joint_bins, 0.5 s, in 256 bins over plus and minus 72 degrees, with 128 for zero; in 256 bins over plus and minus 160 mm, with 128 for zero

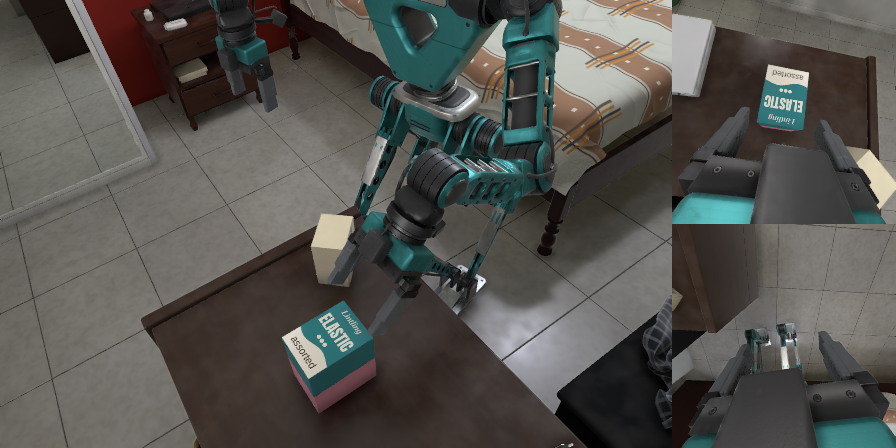R joints 97 40 -84 105 -82 99 -114, 430 -150 211, 0 0 -100, 0 -100 0, 94. L joints 46 28 -9 82 -142 86 172, 638 323 162, 62 -16 -77, -24 -97 0, 94. Torso joints 81. Camera 903 611 749, -44 -52 -73, -69 72 -10

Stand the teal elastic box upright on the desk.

128 128 128 128 128 128 128 255 130 124 125 116 125 118 124 255 128
